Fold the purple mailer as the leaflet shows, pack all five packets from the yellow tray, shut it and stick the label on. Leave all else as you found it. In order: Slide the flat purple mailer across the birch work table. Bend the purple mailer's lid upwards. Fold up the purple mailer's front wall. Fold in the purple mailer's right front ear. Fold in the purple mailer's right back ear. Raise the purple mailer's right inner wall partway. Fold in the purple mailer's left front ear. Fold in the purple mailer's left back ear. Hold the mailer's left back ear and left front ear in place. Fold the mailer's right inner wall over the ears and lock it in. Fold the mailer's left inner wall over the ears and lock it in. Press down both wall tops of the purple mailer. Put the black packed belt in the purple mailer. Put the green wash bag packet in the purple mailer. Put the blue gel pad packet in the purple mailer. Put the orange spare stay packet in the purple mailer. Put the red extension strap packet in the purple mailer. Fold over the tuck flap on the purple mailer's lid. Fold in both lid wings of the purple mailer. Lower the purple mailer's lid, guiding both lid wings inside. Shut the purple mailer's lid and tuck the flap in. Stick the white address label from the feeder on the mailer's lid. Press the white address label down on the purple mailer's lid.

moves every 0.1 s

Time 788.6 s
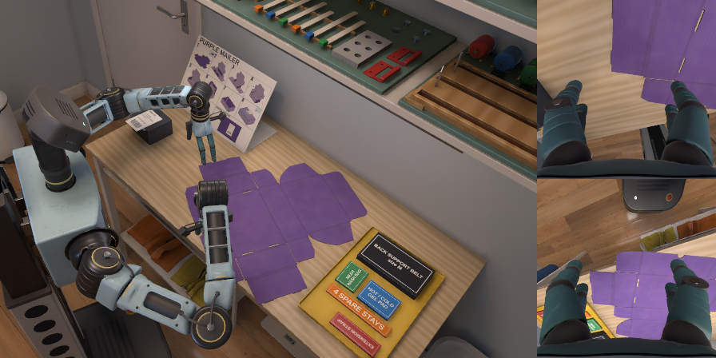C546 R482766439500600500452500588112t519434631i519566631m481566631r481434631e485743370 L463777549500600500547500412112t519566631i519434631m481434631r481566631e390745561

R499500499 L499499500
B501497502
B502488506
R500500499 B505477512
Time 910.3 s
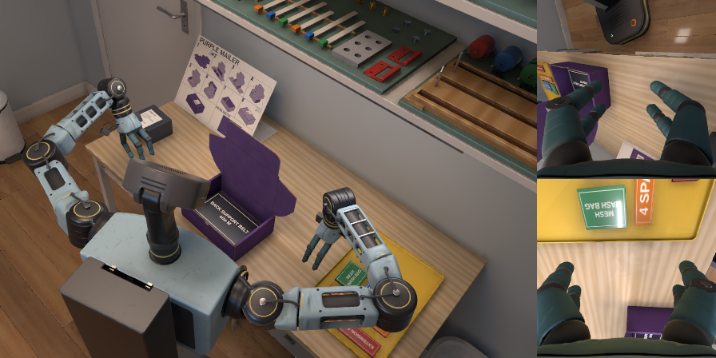C546 R567780452502600504432505426112t518426626i519574626m481575626r481426626e583722375 L416768529536586464438551560061t519539631i519462631m481462631r481538631e365734480

R597514511501499497500
R592513511
R568509508
R540505503
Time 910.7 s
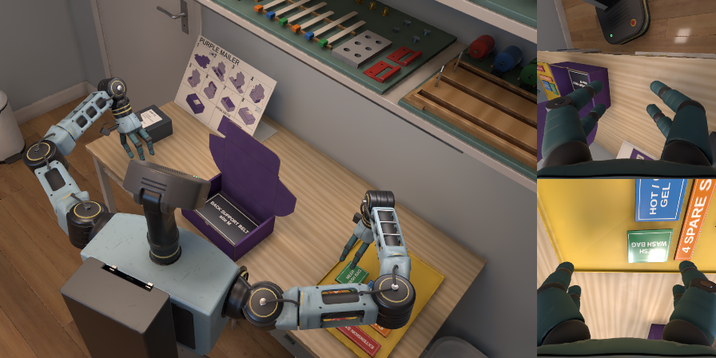C546 R592784457503600505433505426112t518426626i519574626m481575626r481426626e583723379 L416769529536586464438551560061t519539631i519462631m481462631r481538631e365734480

hold
R506500499
R502500499
hold
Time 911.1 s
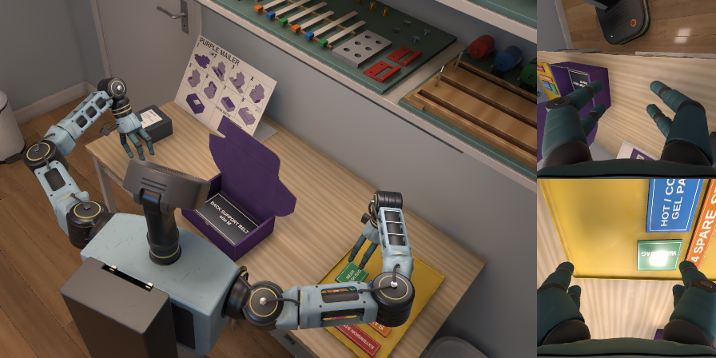C546 R599785458504600505433507426112t518426626i519574626m481575626r481426626e583723379 L416768529536586464438551560061t519539631i519462631m481462631r481538631e365734480

R500503500t500504503i500496503m500495503r500505503
R499515501500498500500
R498529502500496500500t500504503m500495503r500505503
R497541502500495500500t500506503i500495503m500495503r500505503
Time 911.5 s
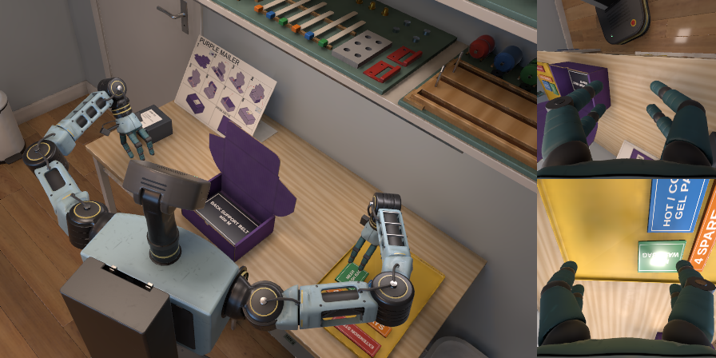C546 R599788458504600505434507425112t518429629i519571628m481571629r481430629e583724380 L416768529536586464438551560061t519539631i519462631m481462631r481538631e365734480

R498545501t500502501i500498501m500499501r500501501
R498539500t500509503i500488504m500489504r500511504
R499529500t500501501i500498501m500499501r500502501
R502517503501499499500t500507503i500489504m500489504r500511504
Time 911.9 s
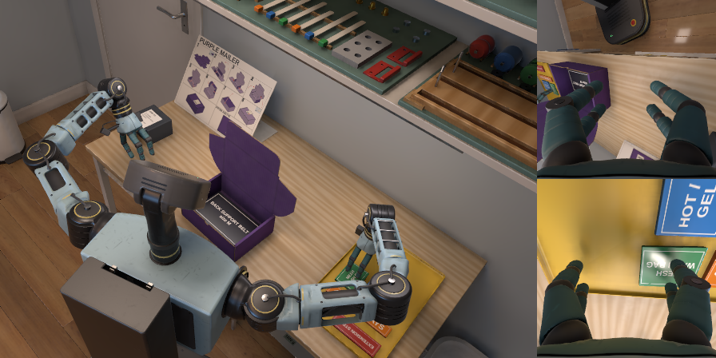C546 R598801459504600505437506423112t518436631i519564631m481564632r481436632e583727383 L416768529536586464438551560061t519539631i519462631m481462631r481538631e365734480

R506508507t500498499i500502499m500502499r500498499
R509503510t500499499i500502499m500502499
R510500511i500504499
R508492508i500502499m500502499
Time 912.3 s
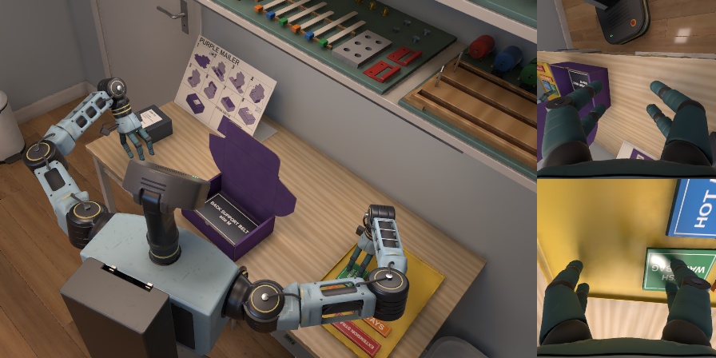C546 R600803461504600505437507422112t518435631i519565631m481566631r481436632e583728386 L416768529536586464438551560061t519539631i519462631m481462631r481538631e365734480

R505484504i500501500
R502483501
R500488499500500500500i500500501m500499500e500495502
Re500496504
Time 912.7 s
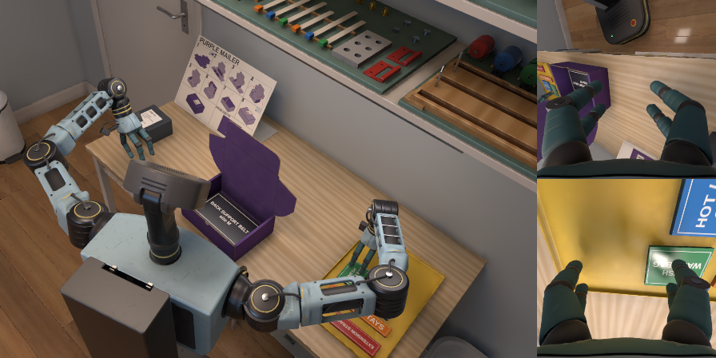C546 R601799463505600506437507422112t518434631i519567631m481567630r481434631e583727386 L416768529536586464438551560061t519539631i519462631m481462631r481538631e365734480

hold
Ri500499500
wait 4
R499499499
hold
hold
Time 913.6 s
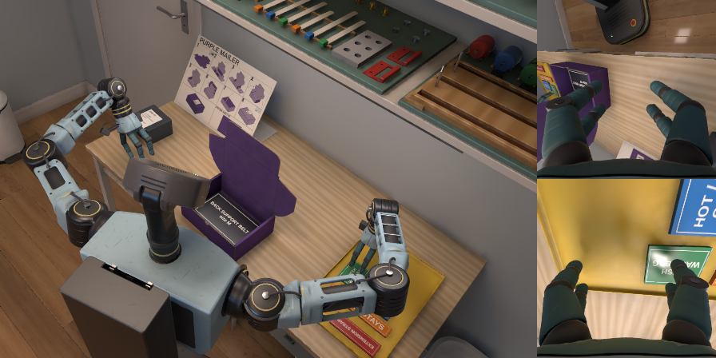C546 R601799463504600505437507422112t518434631i519566631m481566631r481434631e583726387 L416769529536586464438551560061t519539631i519462631m481462631r481538631e365733480

hold
R493494491499500501500t500506500i500495500m500494500r500505500
R485489483498500502500
R479485476498500502500t500504500r500505500
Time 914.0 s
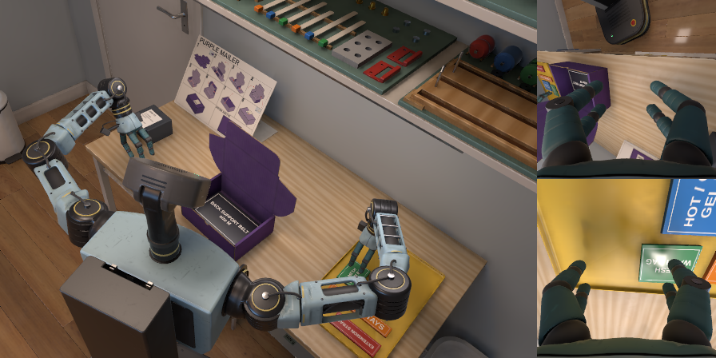C546 R599797460504600504437506422106t518440631i519562631m481561631r481438631e583726385 L416769529536586464438551560061t519539631i519462631m481462631r481538631e365733480

R477483472497500503500t500503501i500496501m500495501r500504501
R476482472497500503500t501500500i500499500m500500501r500501500
R477483473496500503500t500499500m500501500
R483488480t500499500
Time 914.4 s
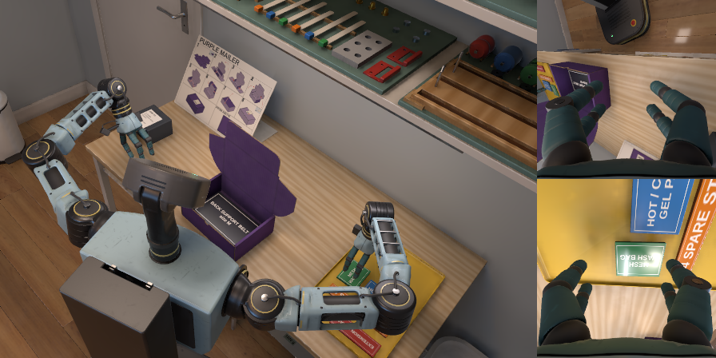C546 R592791452502600501437502422104t519440631i519560632m481560631r481440631e583725376 L416768529536586464438551560061t519539631i519462631m481462631r481538631e365733480

R489493488498500502500
hold
hold
hold
hold
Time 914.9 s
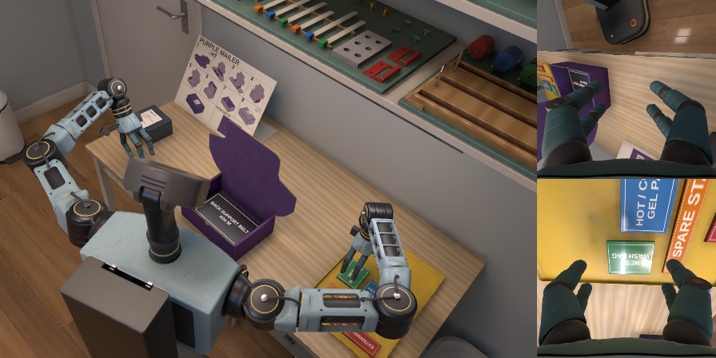C546 R591790450500600500437500422104t519440631i519560631m481560631r481440631e583725374 L416769529536586464438551560061t519539631i519462631m481462631r481538631e365733480

R498515496500503500500t500502500i500497501m500496501r500504501
R496529493500505500500t500507501i500489502m500488502r500511502
R496536493t500502500i500496501m500495501r500505501
R497534495t500507502i500489502m500488502r500511502
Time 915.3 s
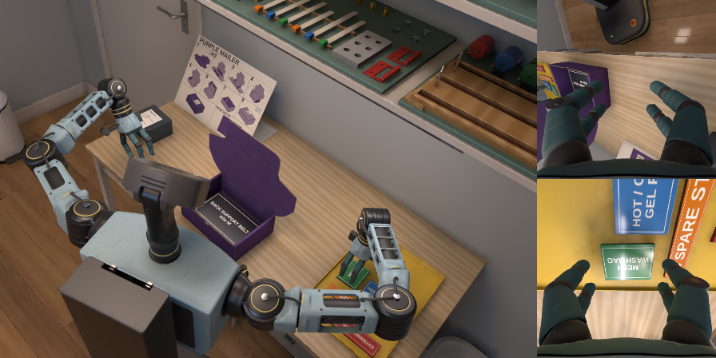C546 R590797449500600500434500425094t519444632i519554633m481553632r481447633e583727373 L416769529536586464438551560061t519539631i519462631m481462631r481538631e365733480

R498528497t500497499i500505498m500506499r500494499
R499522498
R500514499m500508498r500492498
hold
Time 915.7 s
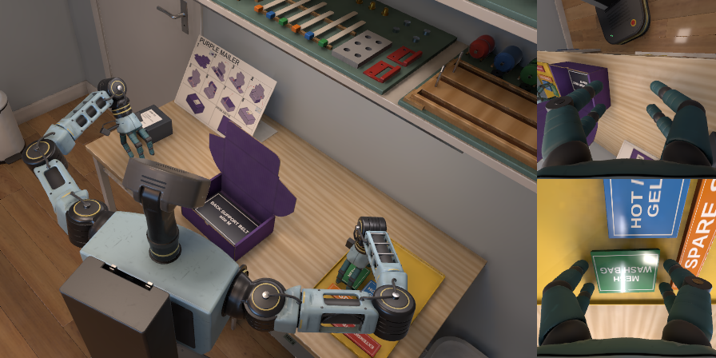C546 R590805448500600500434500425099t519442631i519557631m481557632r481443632e583728374 L416769529536586464438551560061t519539631i519462631m481462631r481538631e365733480

hold
hold
hold
Rt500505500i500495500m500495500r500505500
hold
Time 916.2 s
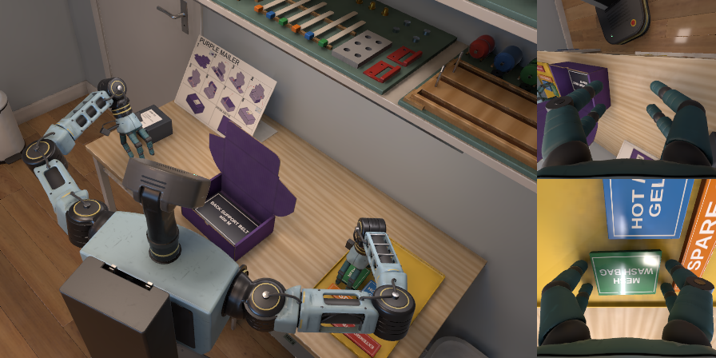C546 R590805448500600500434500425101t519441631i519559631m481558631r481441631e583729375 L416768529536586464438551560061t519539631i519462631m481462631r481538631e365733480

Rt500505500i500495500m500495500
Rt500505500i500495500m500495500r500504500
Rt500505500i500495500m500495500r500504500
Rt500505500i500495500m500495500r500504500
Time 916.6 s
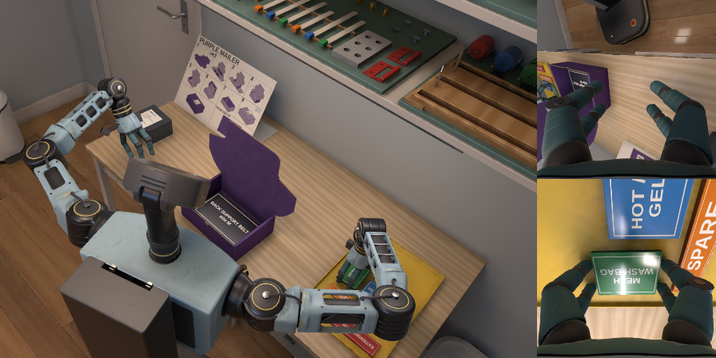C546 R590805448500600500434500425087t519449631i519552631m481552631r481448631e583729375 L416768529536586464438551560061t519539631i519462631m481462631r481538631e365733480

Rt500499500i500499500m500501500r500504500
Rt500503501i500495501m500495501
Rt500511501i500484501m500484501r500514501
Rt500518500i500474500m500473500r500523500
Rt500520500i500471499m500471499r500528500
Rr500527499
Rm500472499
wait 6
R499492499
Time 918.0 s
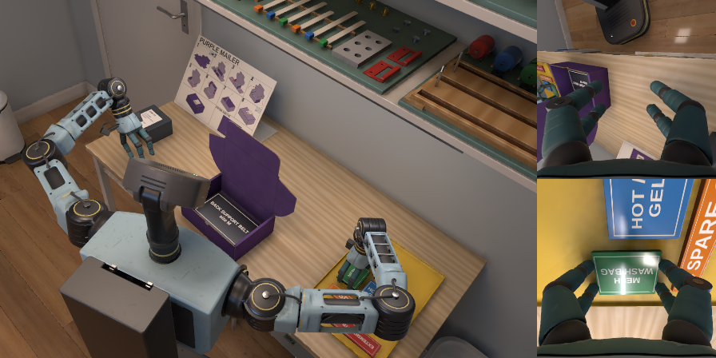C546 R590805448500600500434500425082t519451631i519550631m481550631r481451632e583729375 L416769529536586464438551560061t519539631i519462631m481462631r481538631e365733480

R499480499
R495460497
R487444494500501500500
R468443486
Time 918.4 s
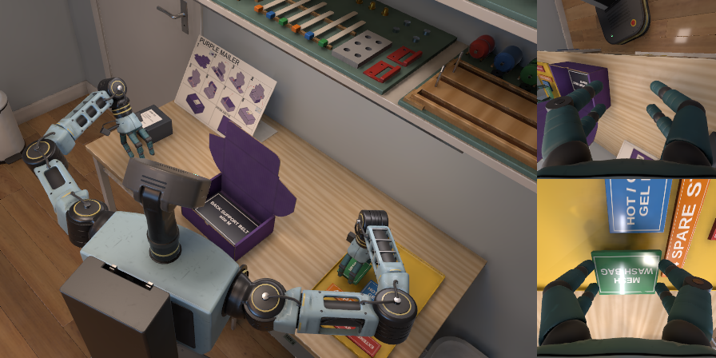C546 R588794447500600501433501425082t519451631i519549631m481550631r481451632e583727372 L416768529536586464438551560061t519539631i519462631m481462631r481538631e365733480

R449451477
R433462471499501500500
R424470471499502500500
R419476481
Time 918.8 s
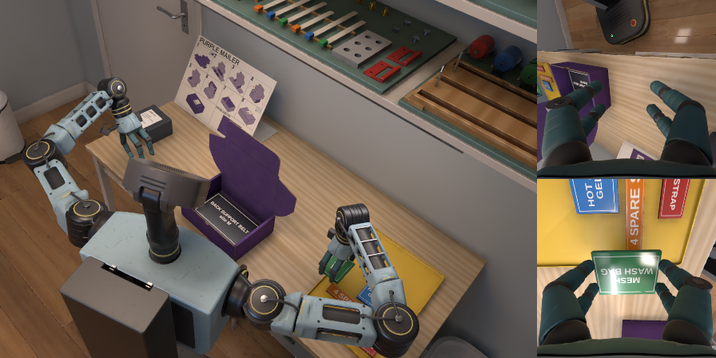C546 R568781439501600501432502426082t519451631i519549631m481550631r481451632e582727364 L416768529536586464439551560061t519539631i519462631m481462631r481538631e365733480

R417480494499502501500e502484520
R419485513
R422489529
R428494544
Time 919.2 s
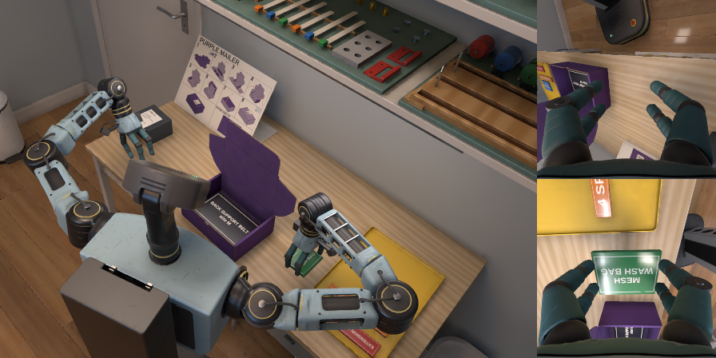C546 R544777442502600500431501427082t519451631i519549631m481550631r481451632e583721374 L416768529536586464438551560061t519539631i519462631m481462631r481538631e365734480

R432497554
R434499560
R435500563e468482589
R435500564501501502500e459487585
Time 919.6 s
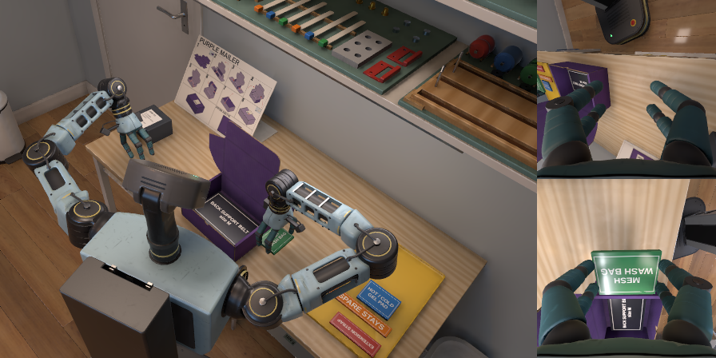C546 R523776460501600499431500428082t519451631i519549631m481550631r481451632e576713402 L416769529536586464438551560061t519539631i519462631m481462631r481538631e365734480

R436500565e452492579
R436500565
R439500562
R454500545
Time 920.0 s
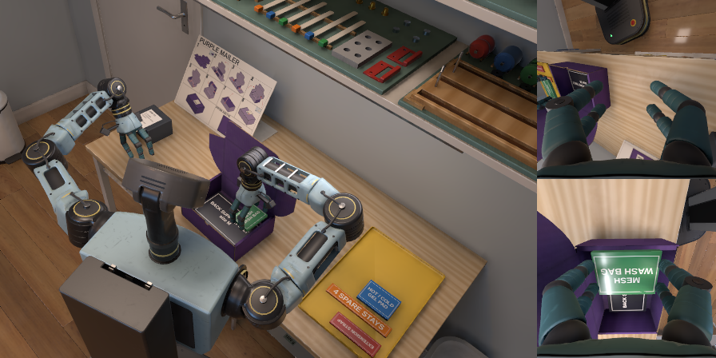C546 R504776479501600498430499428082t519451631i519549631m481550631r481451632e560711425 L416769529536586464438551560061t519539631i519462631m481462631r481538631e365733480

hold
hold
hold
hold
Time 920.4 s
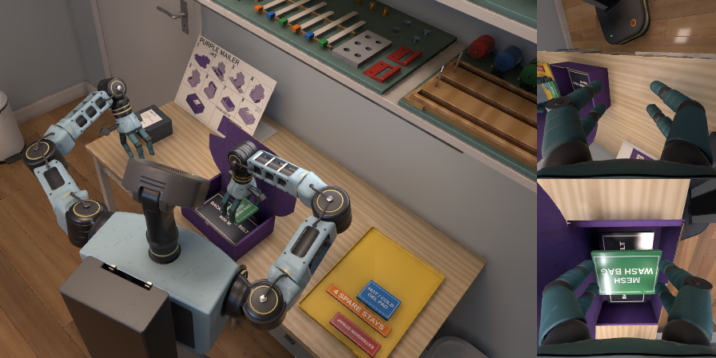C546 R499776483500600499430500428082t519451631i519549631m481550631r481451632e553711430 L416768529536586464438551560061t519539631i519462631m481462631r481538631e365733480

hold
R499521500501500500500
R500542499
R501556499
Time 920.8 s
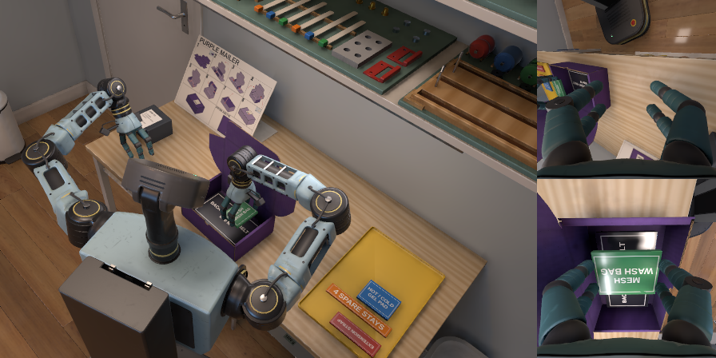C546 R499783484500600500430500428082t519451631i519549631m481550631r481451632e553713431 L416769529536586464438551560061t519539631i519462631m481462631r481538631e365733480

R501556498
R500547498
R500536498
R500522498
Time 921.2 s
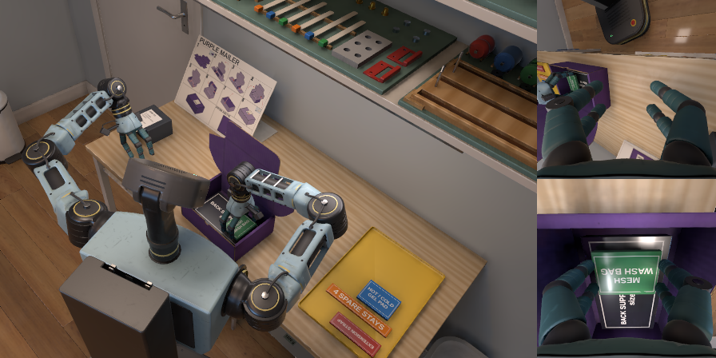C546 R499798484500600500430500428082t519451631i519549631m481550631r481451632e553721433 L416769529536586464438551560061t519539631i519462631m481462631r481538631e365733480

hold
hold
R500501499
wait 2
Rt500514500i500479500m500479500r500520500
Rt500505501i500493501m500493501r500507501
Rt500499500i500501500m500501500r500499500
Rt500497500i500503500m500503500r500497500
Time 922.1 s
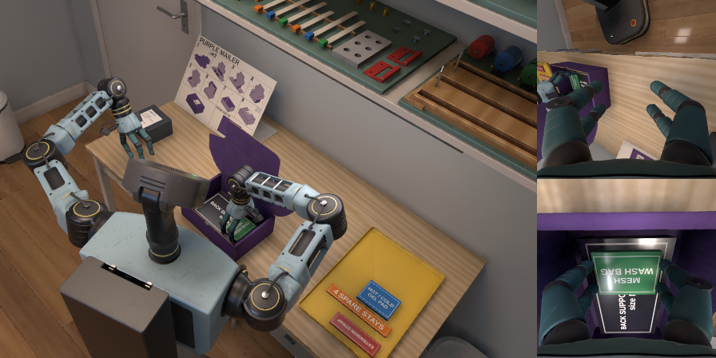C546 R499800484500600500430500428086t519449631i519552631m481552631r481449632e553722434 L416769529536586464439551560061t519539631i519462631m481462631r481538631e365733480

Rt500495500i500504500m500504500r500495500
Rt500493500i500506500m500506500r500493500
hold
Rt500498500i500503500m500502500r500497500
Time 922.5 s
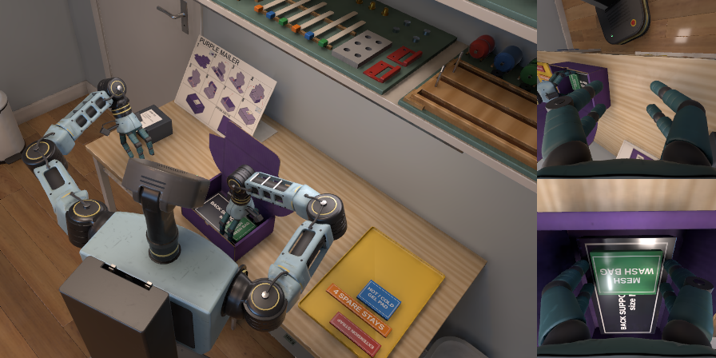C546 R499800484500600500430500428098t519443631i519557631m481557631r481443632e553722434 L416769529536586464439551560061t519539631i519462631m481462631r481538631e365733480

hold
hold
Ri500499500
hold
R501499498
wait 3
R501471499t500493500i500507500m500506500r500494500
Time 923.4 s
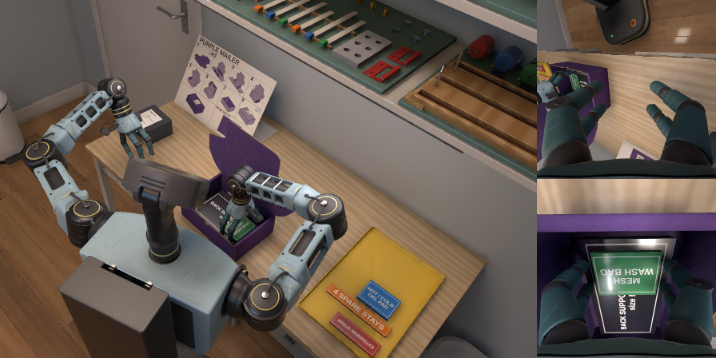C546 R499800484500600500430500428098t519443631i519557631m481557631r481443632e553722433 L416769529536586464438551560061t519539631i519462631m481462631r481538631e365733480

R503445496500501500500t500487498i500513498m500513498r500487498
R514432483500507500500
R527438466500515500500i500508498r500493498e528466464
R541457448499523500500
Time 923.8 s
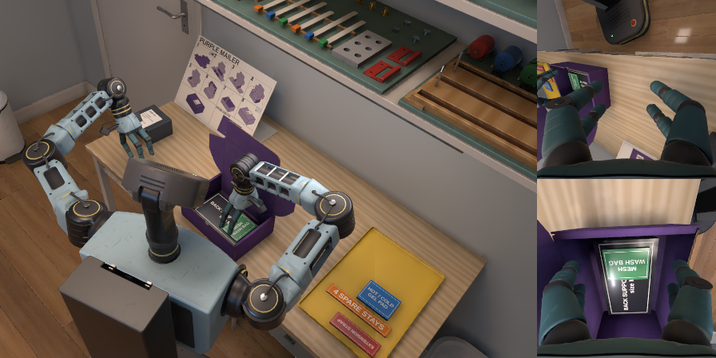C546 R502783480500600501426501432112t519431629i519568630m481569630r481431630e558714428 L416769529536586464439551560061t519539631i519462631m481462631r481538631e365733480

R551475436499529500500r500499499
R556488429499532500500
R559495426499534500500
R562499428498534500500
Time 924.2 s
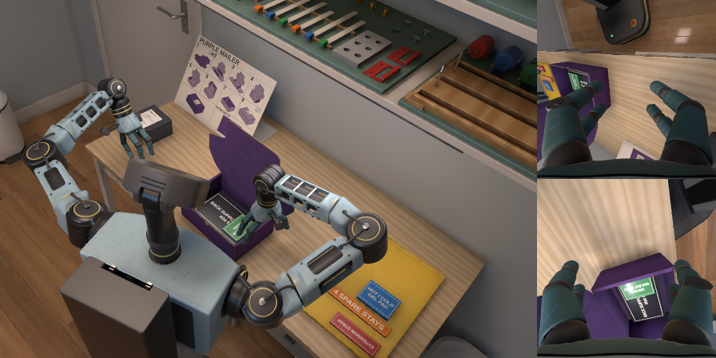C546 R519777461500600502409501459112t519430629i519570629m481570629r481430629e573710407 L416769529536586464439551560061t519539631i519462631m481462631r481538631e365734480

R566501432498535500500
R572504440498535500500
R578507448498535500500
R583511457498534500500
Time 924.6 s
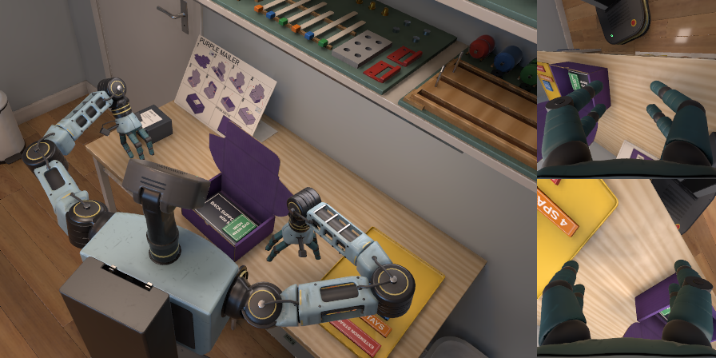C546 R542777443499600501400499494112t519430629i519570629m481570629r481430629e582718378 L416768529536586464439551560061t519539631i519462631m481462631r481538631e365734480

R587513465499533499500
R589515470499533499500
R590515473499533499500
R591515474498533499500
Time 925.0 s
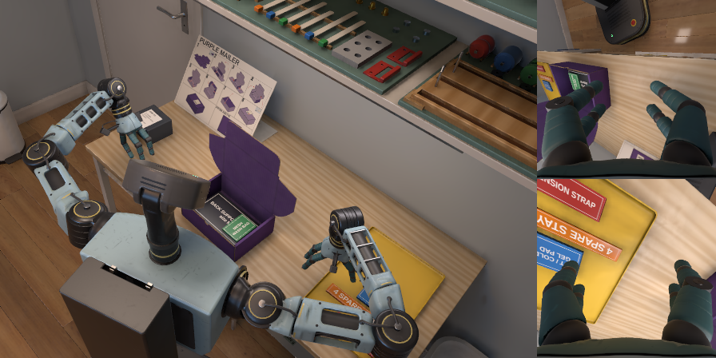C546 R565781436499600501403499525112t519430629i519570629m481570629r481430629e581728359 L416768529536586464439551560061t519539631i519462631m481462631r481538631e365734480

R591515474499532499500
R592515474499532498500
R587514475499531498500
R565510481499523498500
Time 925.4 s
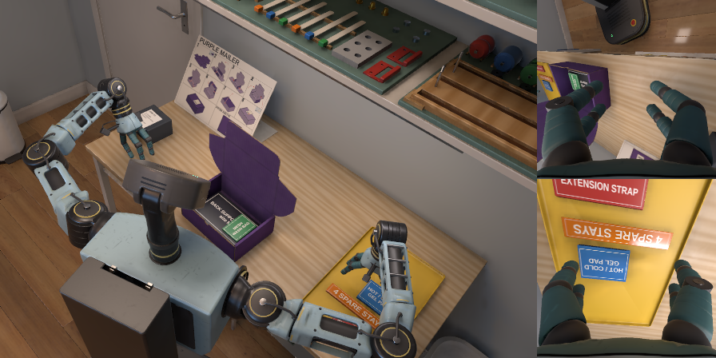C546 R597786429498600500419498559112t519430629i519570629m481570629r481430629e580731354 L416768529536586464438551560061t519539631i519462631m481462631r481538631e365734480

R538506487
hold
hold
hold
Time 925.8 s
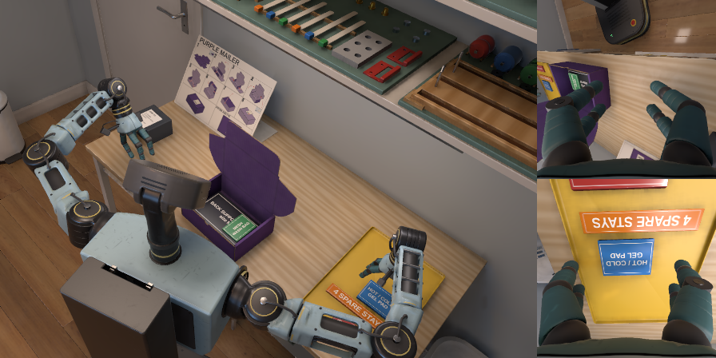C546 R606787426499600500427500568112t519430629i519570629m481570629r481430629e580731354 L416768529536586464438551560061t519539631i519462631m481462631r481538631e365734480

hold
R500518501500499500500
R500535502500498500500
R500545501
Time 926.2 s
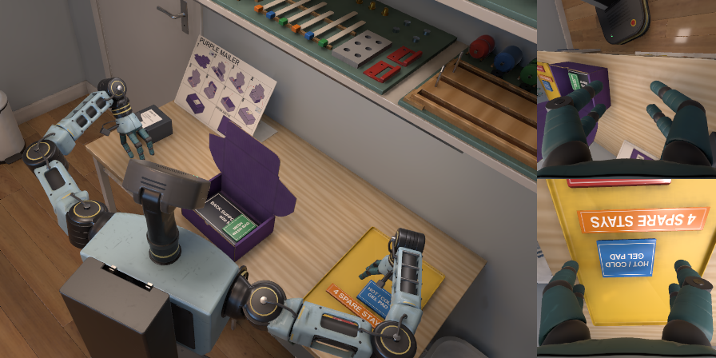C546 R606791427500600500426500568112t519430629i519570629m481570629r481430629e580731355 L416768529536586464438551560061t519539631i519462631m481462631r481538631e365734480

R500544500
R499537499
R499528499
R499517499
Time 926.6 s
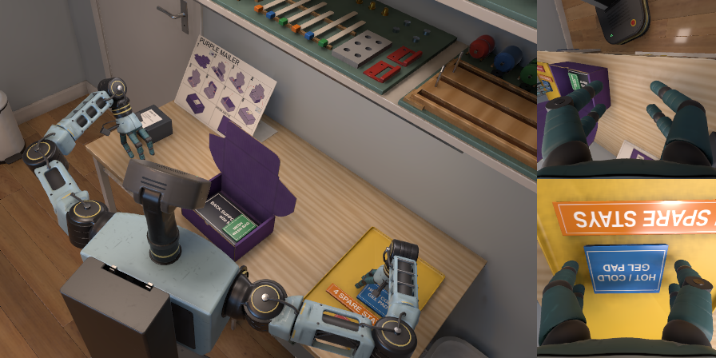C546 R606804427500600499426500567112t519430629i519570629m481570629r481430629e581732357 L416768529536586464438551560061t519539631i519462631m481462631r481538631e365734480

hold
hold
hold
hold
hold
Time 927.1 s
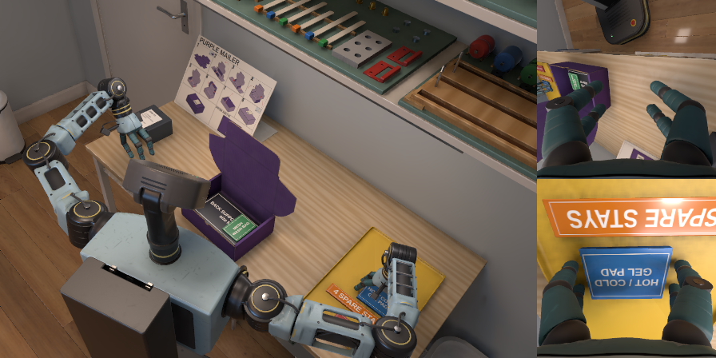C546 R607806427500600500426500567112t519430629i519570629m481570629r481430629e581732357 L416768529536586464438551560061t519539631i519462631m481462631r481538631e365734480

hold
hold
R499500500
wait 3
R499499499t500506502i500493502m500492502r500505502
hold
Ri500495502m500494502r500505502
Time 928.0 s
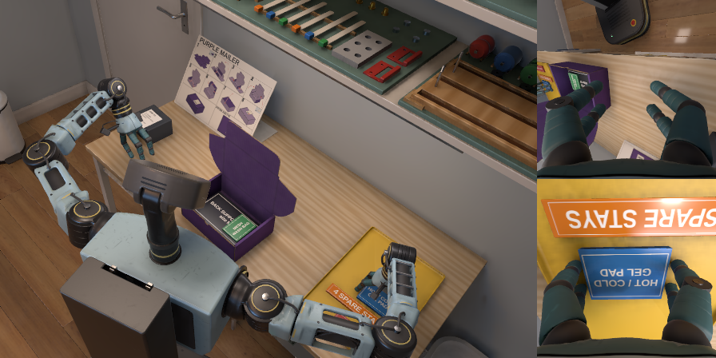C546 R606806427500600500426500567112t519435631i519565631m481564631r481433630e581732357 L416768529536586464438551560061t519539631i519462631m481462631r481538631e365734480

Rt500506501i500493501m500494501r500503501
Rt500505500m500495500r500506500
Rt500505500r500506500
Rt500499500i500501500m500501500r500505500
Rt500505502i500493502m500493502r500505502
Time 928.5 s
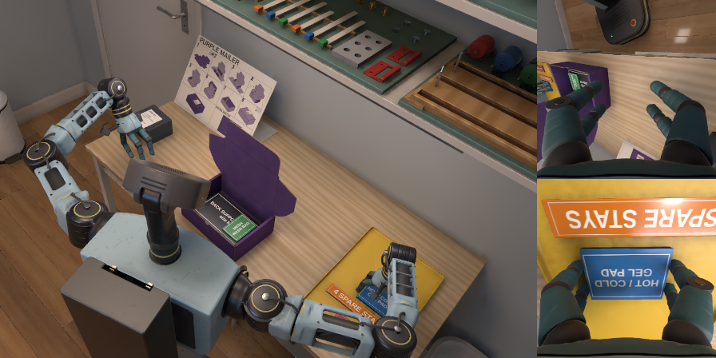C546 R606806427500600500426500567109t519438631i519562631m481563630r481438630e581732357 L416768529536586464438551560061t519539631i519462631m481462631r481538631e365734480

Rt500512503i500481504m500481504r500515504
Rt500519503i500470504m500470504r500526505
Rt500520503i500469503m500469503r500529504
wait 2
R499491499
R498479500500499500500
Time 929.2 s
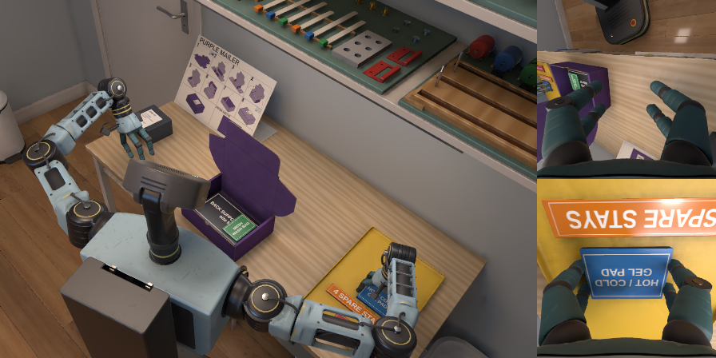C546 R606806427500600500426500567105t519440631i519561631m481561631r481440632e581732357 L416768529536586464438551560061t519539631i519462631m481462631r481538631e365734480

R493458500500496500500
R483443501500490500500
R463444501500479500500
R443454502500468500500
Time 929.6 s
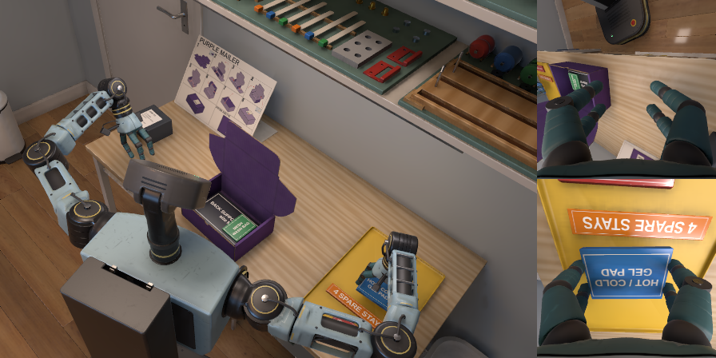C546 R602792427500600500420500560105t519440631i519561631m481560631r481440632e580731354 L416768529536586464438551560061t519539631i519462631m481462631r481538631e365734480

R428467503500460500500
R420475504500456500500
R417479505499455500500
R415481507499454501500
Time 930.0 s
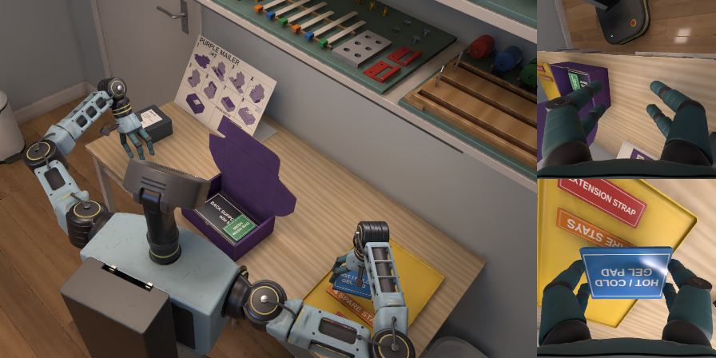C546 R579782428501600501402501521105t519440631i519561631m481560631r481440632e579731351 L416768529536586464438551560061t519539631i519462631m481462631r481538631e365734480

R414483514499456501500
R415485522499459501500e514481545
R417488533499464501500e516473565
R421490542500470502500e510466581
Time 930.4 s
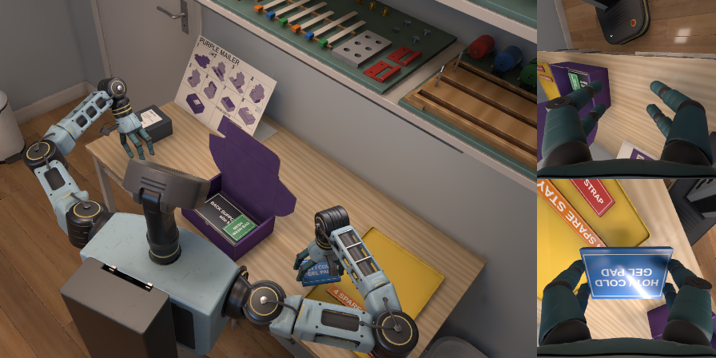C546 R553778434501600500403502477105t519440631i519561631m481560631r481440632e582727363 L416768529536586464438551560061t519539631i519462631m481462631r481538631e365734480

R426494551500476502500e502465592
R430496558500481501500
R433499563500485501500
R435499566501486501500
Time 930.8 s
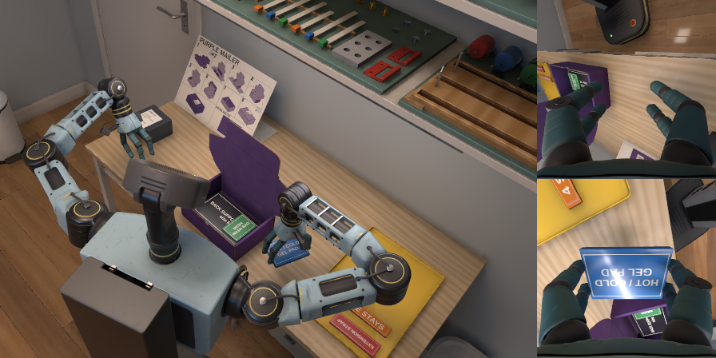C546 R531776450502600499411501455105t519440631i519561631m481560631r481440632e580716392 L416769529536586464438551560061t519539631i519462631m481462631r481538631e365733480

R435500567501487502500
R435500567501488502500e453493583
R435500568502488502500
R436500568502488501500
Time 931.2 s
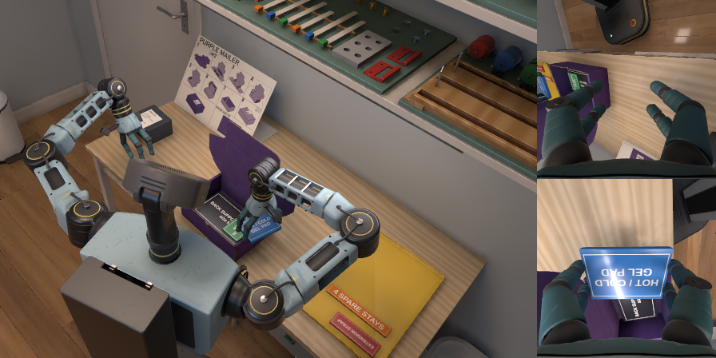C546 R511776470501600498418500443105t519440631i519561631m481560631r481440632e566713419 L416769529536586464438551560061t519539631i519462631m481462631r481538631e365734480

R436499568502488501500
R436499567502488501500
R436499567502488501500
R440500564502489501500
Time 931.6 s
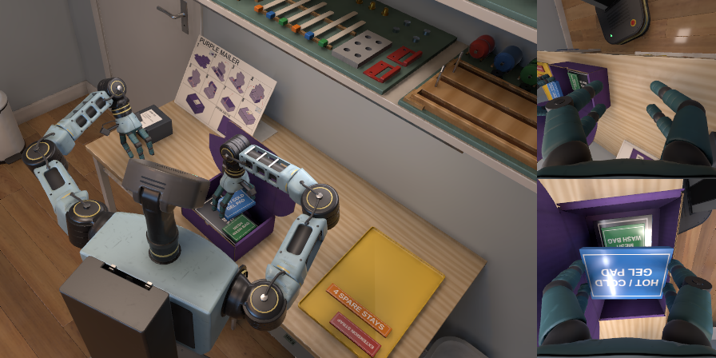C546 R491776491501600498426499433105t519440631i519561631m481560631r481440632e544715437 L416769529536586464438551560061t519539631i519462631m481462631r481538631e365734480

R455500546502492501500
R473500526
R488499510503498500500
R497499502
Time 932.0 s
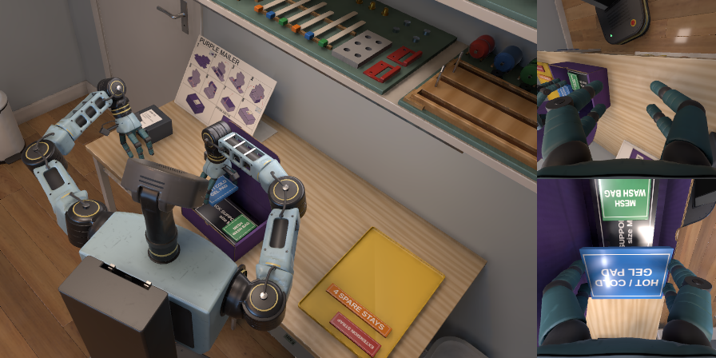C546 R479776502500600499430499428105t519440631i519561631m481560631r481440632e528718443 L416769529536586464438551560061t519539631i519462631m481462631r481538631e365734480

hold
hold
R500521499
R500542499
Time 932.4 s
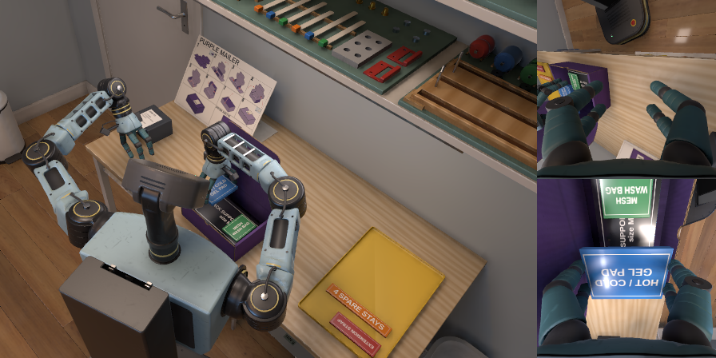C546 R479777503500600500430500428105t519440631i519561631m481560631r481440632e528719443 L416769529536586464439551560061t519539631i519462631m481462631r481538631e365734480

R501556498
R501556498
R500547498
R500535498
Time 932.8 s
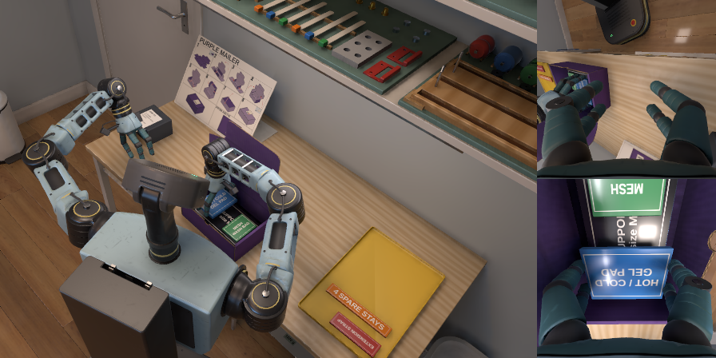C546 R479794503500600500430500428105t519440631i519561631m481560631r481440632e528727444 L416769529536586464438551560061t519539631i519462631m481462631r481538631e365734480

R500522498
hold
hold
hold
